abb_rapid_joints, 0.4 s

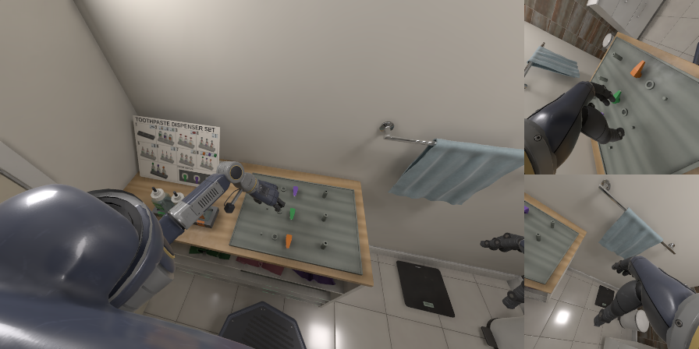R joints 50 34 -13 117 35 -115 -17, 411 -360 335, 0 0 -100, 100 9 0, 96, tips 15 -12 123, 21 106 124, 4 106 125, -13 107 122, -28 104 102. L joints 69 33 -81 88 65 -69 -83, 468 186 114, 29 3 -96, -11 99 0, 56, tips 15 -11 124, 24 -82 125, 6 -82 125, -10 -41 65, -22 -40 59. Torso joints 715. Base. Head 26 50. Camera 102 34 772, 57 28 -77, 44 -90 0
T_ROB_R: MoveAbsJ [50.3,33.6,-13.4,117.1,34.8,-114.9,-17.3], vmax, fine, tool0;
T_ROB_R: g_MoveTo 96.0;
T_ROB_R: Set_thumb [15.0,-12.0,123.1];
T_ROB_R: Set_index [21.1,105.7,124.2];
T_ROB_R: Set_middle [4.0,106.2,125.3];
T_ROB_R: Set_ring [-12.5,106.7,121.6];
T_ROB_R: Set_little [-28.1,104.4,102.2];
T_ROB_L: MoveAbsJ [69.3,32.8,-80.7,88.2,64.8,-68.5,-82.6], vmax, fine, tool0;
T_ROB_L: g_MoveTo 56.4;
T_ROB_L: Set_thumb [15.2,-11.1,124.2];
T_ROB_L: Set_index [23.9,-82.4,125.3];
T_ROB_L: Set_middle [6.3,-82.4,125.3];
T_ROB_L: Set_ring [-10.3,-40.8,65.3];
T_ROB_L: Set_little [-21.6,-39.7,58.7];
Set_torso [715.4];
Set_base [0.0,0.0,0.0];
Set_head [26.1,50.1];

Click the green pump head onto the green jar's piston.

T_ROB_R: MoveAbsJ [50.3,33.6,-13.4,117.1,34.9,-114.9,-17.2], vmax, fine, tool0;
T_ROB_R: Set_thumb [14.9,-11.9,123.1];
T_ROB_L: MoveAbsJ [52.9,27.2,-78.4,83.1,48.7,-51.3,-67.1], vmax, fine, tool0;
T_ROB_L: Set_thumb [15.0,-10.7,124.2];
T_ROB_L: Set_index [24.6,-82.9,125.3];
T_ROB_L: Set_middle [6.7,-82.4,125.3];
T_ROB_L: Set_ring [-10.3,-39.9,65.9];
T_ROB_L: Set_little [-21.4,-38.7,59.8];
Set_base [0.1,0.0,0.0];
